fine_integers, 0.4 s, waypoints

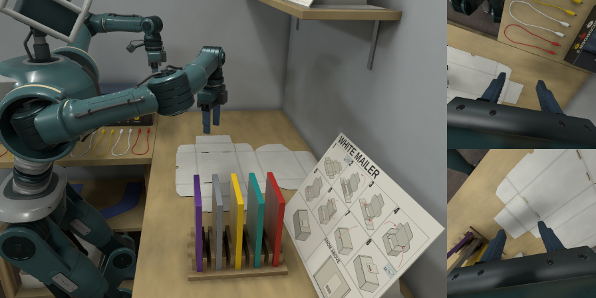R 479 -20 226, 0 0 -100, 55 84 0, 62. L 326 354 264, 0 0 -100, 0 100 0, 59. Base. Camera 294 -1061 664, 19 88 -44, 98 -20 2
47858,-2035,22588,-8976,-30087,16,6165,32557,35376,26442,2,-31415,2,5895,0,0,0

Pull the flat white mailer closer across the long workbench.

50086,-3716,19241,-15664,-27261,-91,365,32573,35385,26450,5,-31410,2,95,-13,-19,-1
